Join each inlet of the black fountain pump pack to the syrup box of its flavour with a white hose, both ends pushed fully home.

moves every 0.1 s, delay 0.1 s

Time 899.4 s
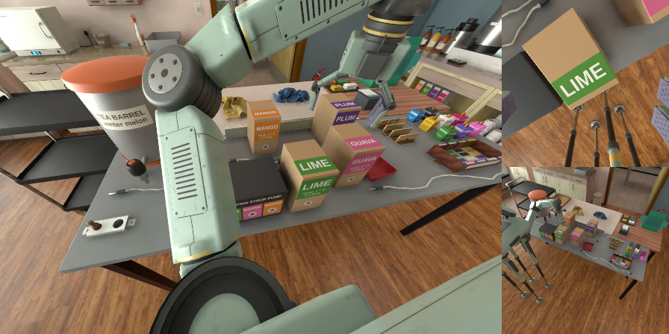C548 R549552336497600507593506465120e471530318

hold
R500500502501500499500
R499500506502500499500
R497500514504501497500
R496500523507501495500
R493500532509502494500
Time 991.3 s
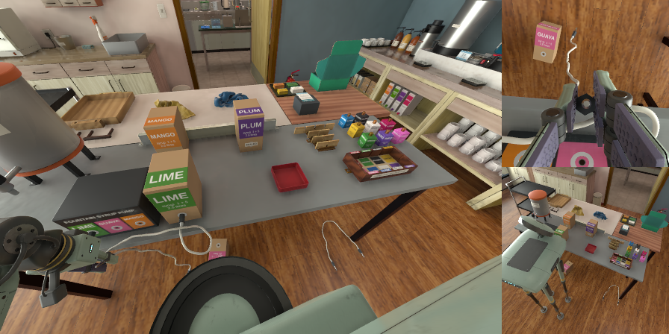C548 R402625277496599513404500471015e426590185

hold
hold
hold
hold
hold
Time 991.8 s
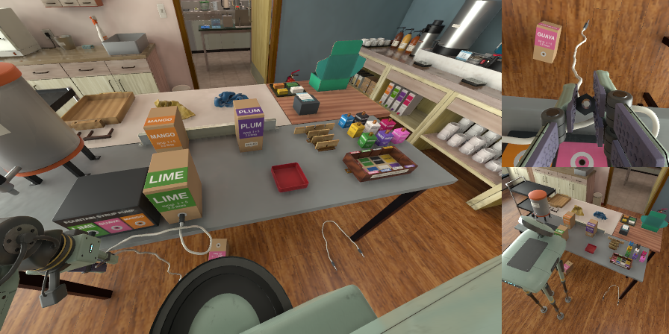C548 R402625277496599513404500471015e426590185

hold
hold
hold
hold
hold
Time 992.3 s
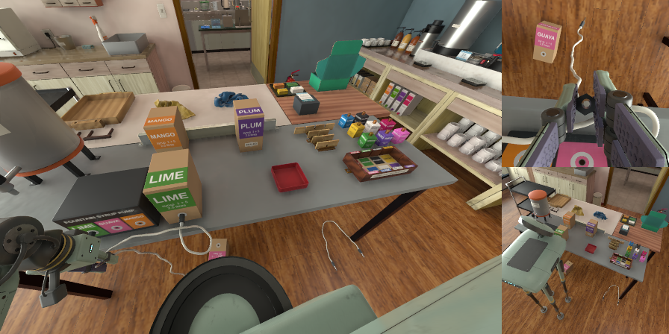C548 R402625277496599513404500471015e426590185

hold
hold
hold
hold
hold
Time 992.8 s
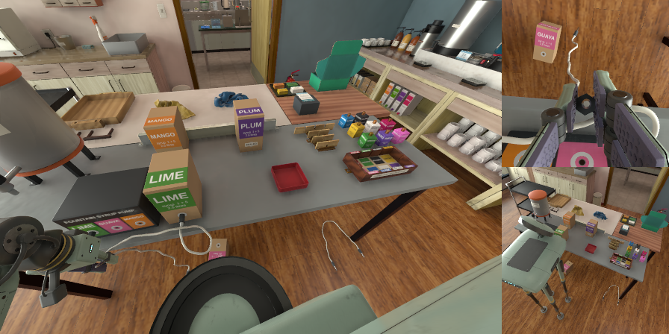C548 R402625277496599513404500471014e426590185

hold
hold
hold
hold
hold
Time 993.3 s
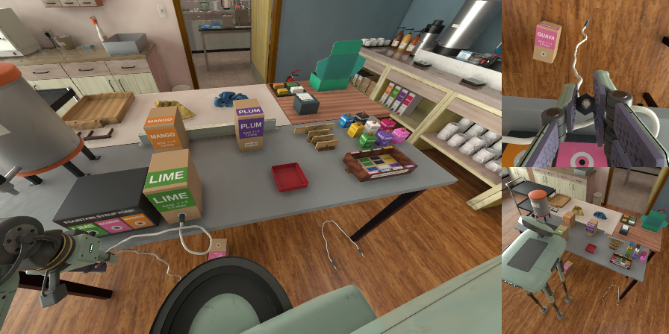C548 R402625277496599513404500471014e426590185

hold
hold
hold
hold
hold
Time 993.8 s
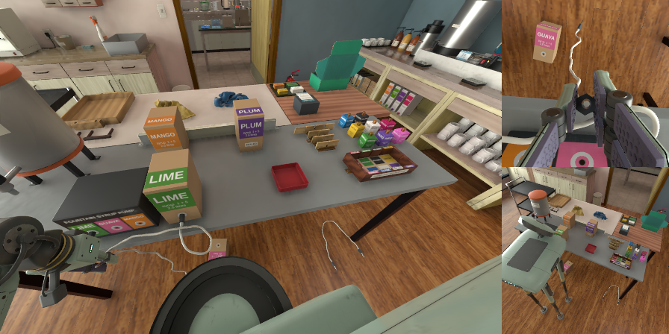C548 R402625277496599513404500471014e426590185

hold
hold
hold
hold
hold
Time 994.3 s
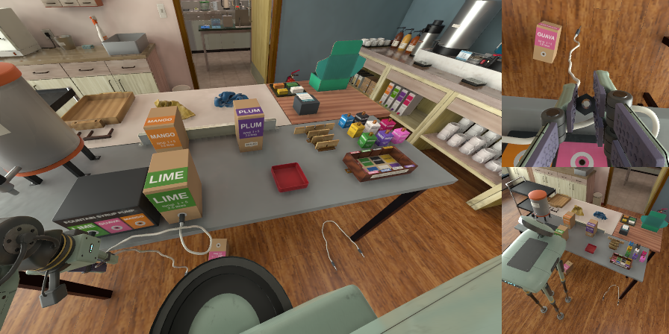C548 R402625277496599513404500471014e426590185

hold
hold
hold
hold
hold
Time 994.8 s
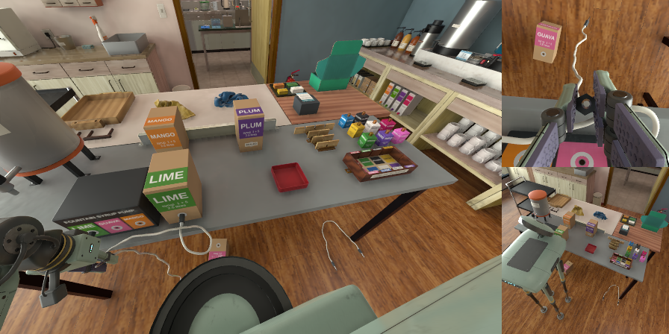C548 R402625277496599513404500471014e426590185

hold
hold
hold
hold
hold
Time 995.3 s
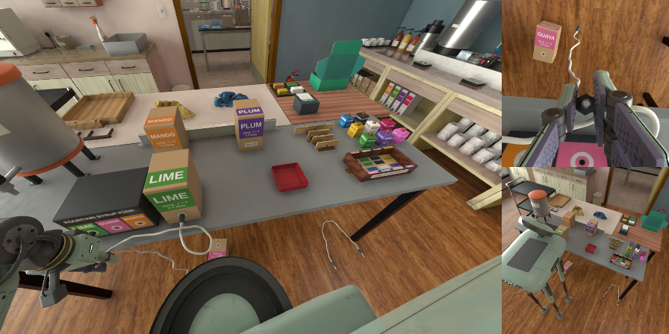C548 R402625277496599513404500471014e426590185

hold
hold
hold
hold
hold
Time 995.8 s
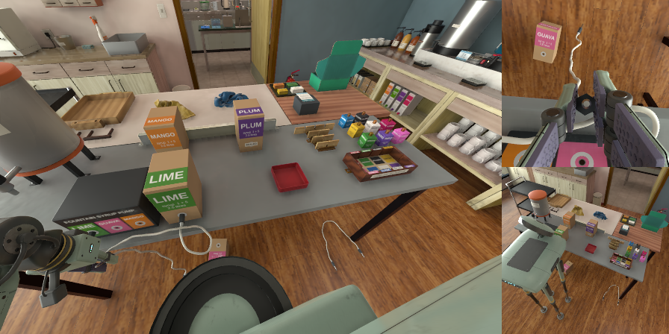C548 R402625277496599513404500471014e426590185

hold
hold
hold
hold
hold
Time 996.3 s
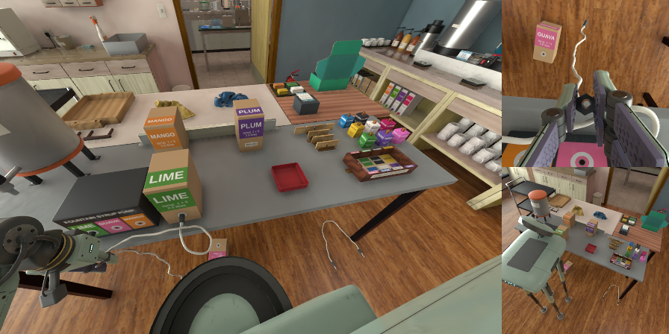C548 R402625277496599513404500471014e426590185

hold
hold
hold
hold
hold
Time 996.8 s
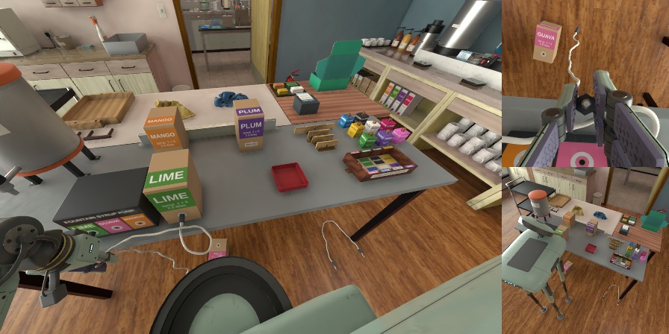C548 R402625277496599513404500471014e426590185

hold
hold
hold
hold
hold
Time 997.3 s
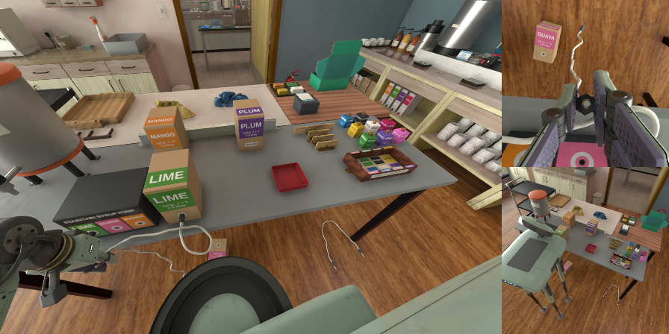C548 R402625277496599513404500471014e426590185

hold
hold
hold
hold
hold
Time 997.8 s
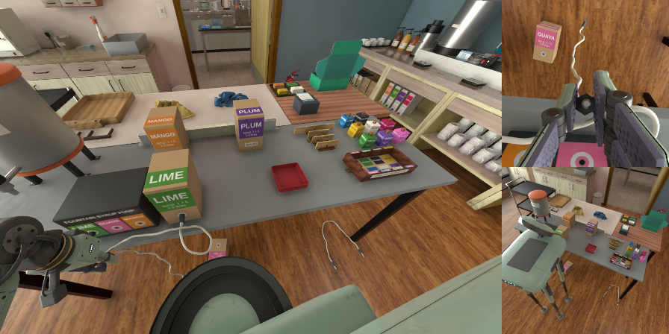C548 R402625277496599513404500471014e426590185

hold
hold
hold
hold
hold
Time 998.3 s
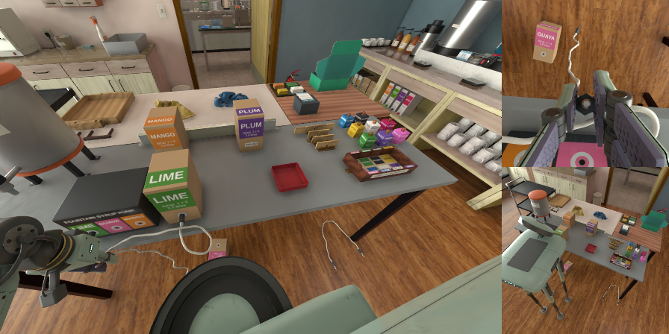C548 R402625277496599513404500471014e426590185

hold
hold
hold
hold
hold
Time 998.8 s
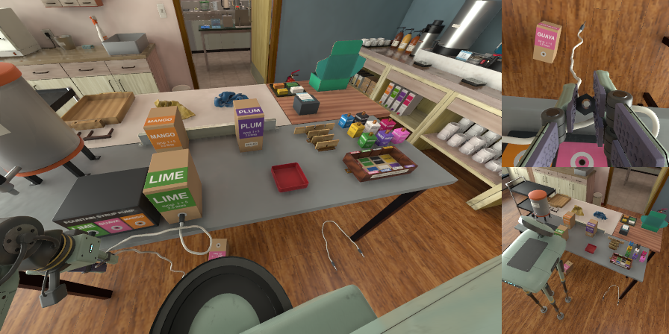C548 R402625277496599513404500471014e426590185

hold
hold
hold
hold
hold
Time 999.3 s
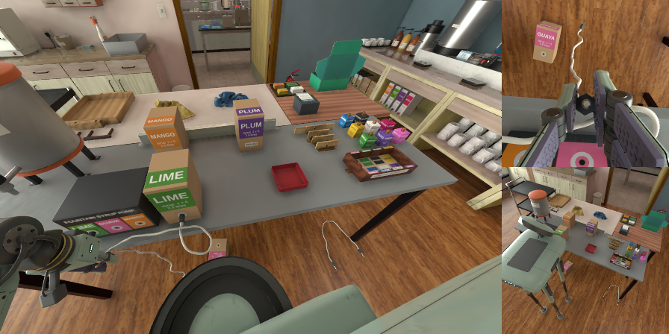C548 R402625277496599513404500471014e426590185

hold
hold
hold
R500498499
R500496499501500500500
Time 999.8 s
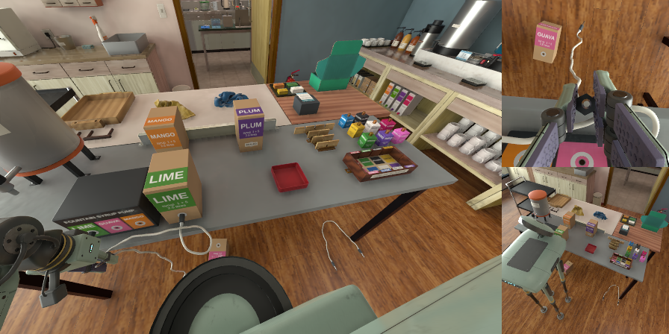C548 R402625277496599513404500471014e426590185

R500493498502501500500
R500491498502501500500
R499487497502502500500e502506498
R500484496503502500500e502508500
R500481495504502500500e503512499
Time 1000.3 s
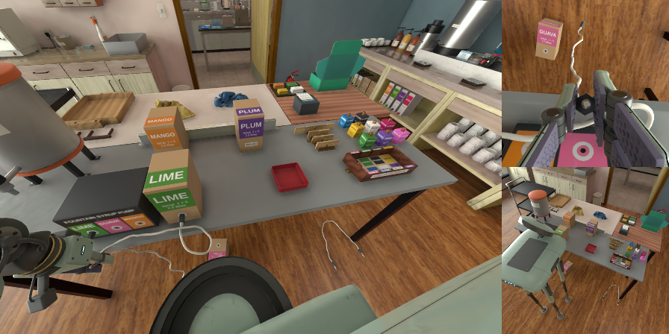C548 R402620276496599516404501473014e427590184

R500478494504503501500e501515503
R500474494505504501500e501515502
R500471493505504500500e501508500
R500468491506504500500e500504502
R500465491507505500500e500499500
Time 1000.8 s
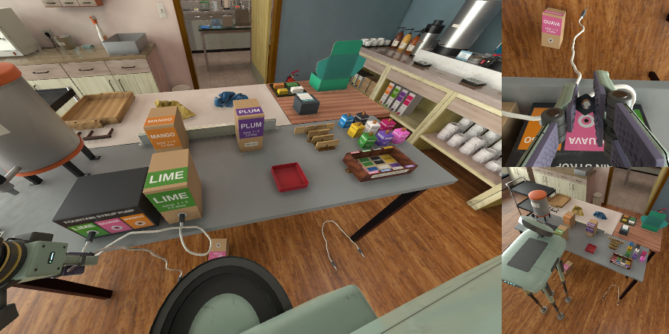C548 R402607272496597525402502479015e428596184

R500461490508506500500e499498500
R500457489508506500500e498494500
R501454488509506501500e499490499
R501452488509506501500e500485496
R500451487509507501500e499483497
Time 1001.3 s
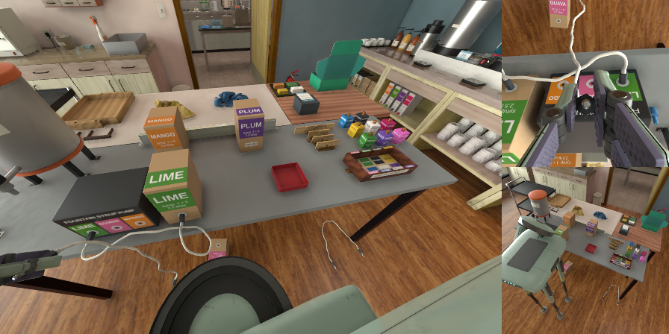C548 R403585266499592540401503490015e428594184

R500451488509507500500e498483498
R500450488510507500500e498482499
R501450489511507500500e499479499
R501450490512507499500e501478498
R501450490512506499500e500477500
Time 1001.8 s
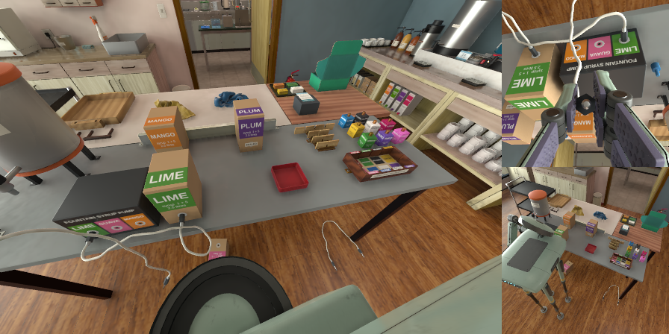C548 R403558260504583556400503503014e427584183

R501451491512506499500e501478499
R501451492513506498500e500479501
R501450492514506497500e502477500
R501450493515506497500e501479502
R501449494515506497500e497482507
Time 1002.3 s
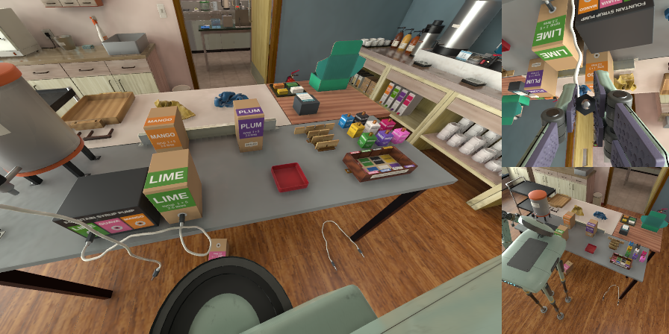C548 R404532255514568572401504515014e428571183

R502449495516506497500e493483511
R502449496516506496500e493485512
R501450497516506495500e492485514
R501450498517506495500e491488516
R501451499518506494500e489490518
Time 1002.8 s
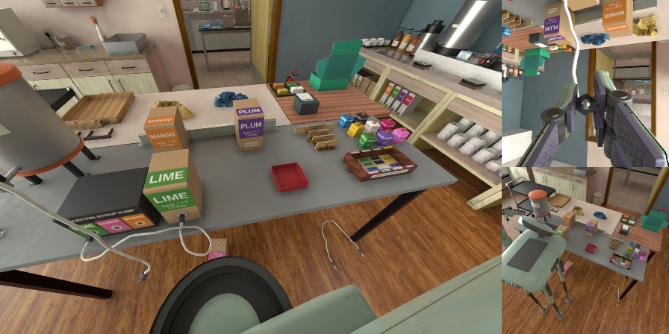C548 R405504252527544586404504528014e425561188

R502453499517506494500e490491518
R502455499516506494500e493489515
R501459499515505495500
R501461499515504495500
R501465499513504495500
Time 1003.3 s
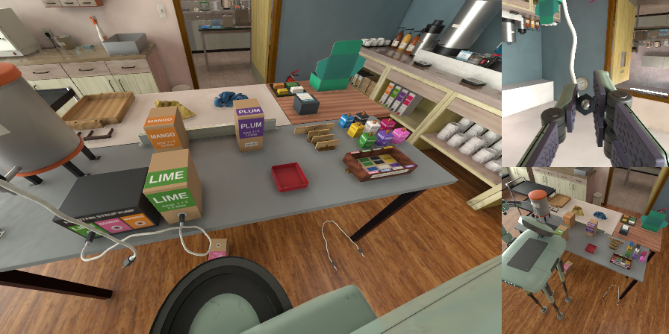C548 R406480251539515591408503539014e421554197

R501469499511504496500
R501472499510503496500e493496515
R501475500510502496500e493499513
R500479500508502497500e494498514
R500482499507502498500e494497515
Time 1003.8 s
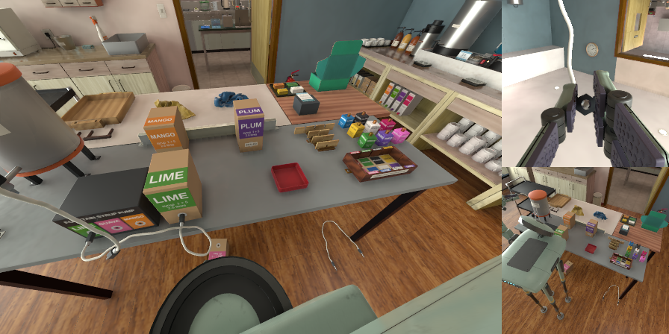C548 R406465251544495590410502544014e417550204

R501485499506502498500
R500489500504502498500
R500492500503501499500
R501495500
R500498500501500499500
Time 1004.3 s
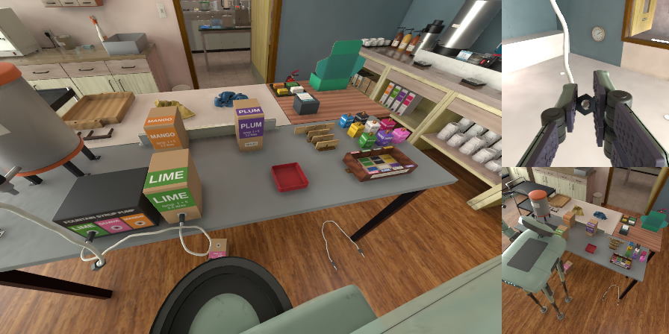C548 R406459251547487587412500547014e416548209

hold
hold
hold
hold
hold
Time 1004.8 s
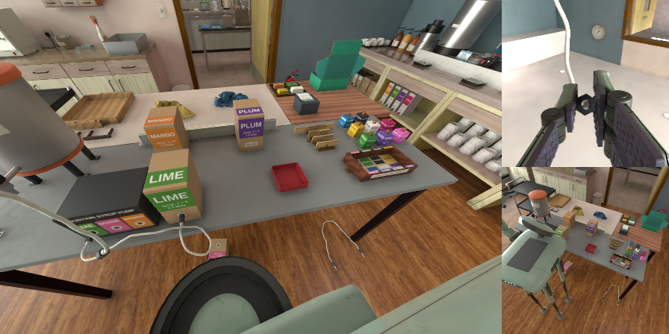C548 R406459251547486587412500547014e416548209

hold
hold
hold
hold
hold
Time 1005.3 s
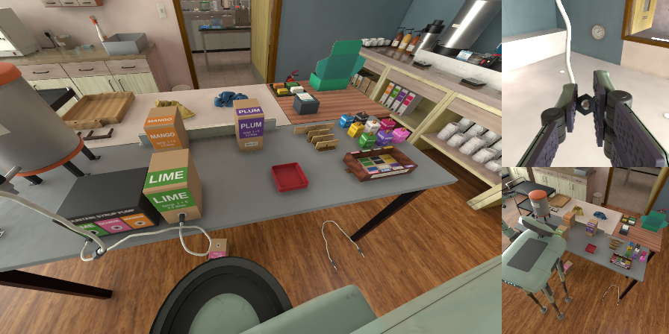C548 R406459251547486587412500547014e416548209

hold
hold
hold
hold
hold
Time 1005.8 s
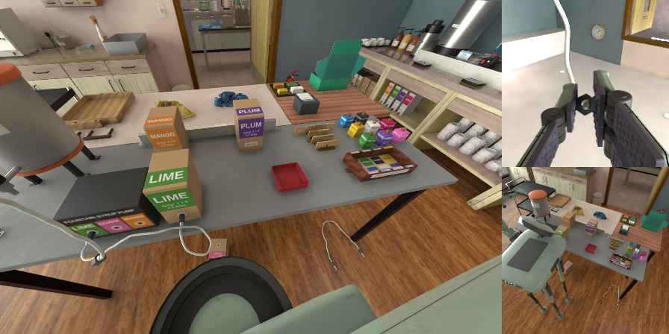C548 R406459251547486587412500547014e416548209

hold
hold
hold
hold
R502500500
R504500501
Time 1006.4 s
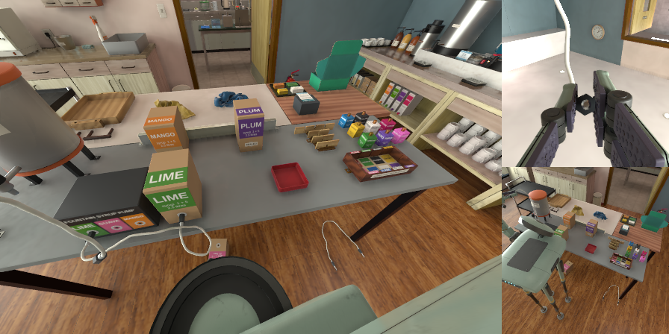C548 R406459251547486587412500547014e416548209

R506500502500501500500
R509499504
R513499505500502501500e496505506
R517500506500502501500e493506510
R520500508500503501500
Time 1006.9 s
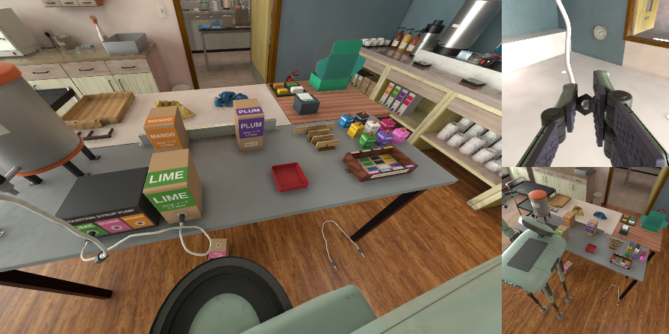C548 R410458252548487587412500548014e415550210

R523500509499503500500
R527499510499504500500
R530500512499504501500
R533500515499504501500e494505512
R534500517499504501500e493504517
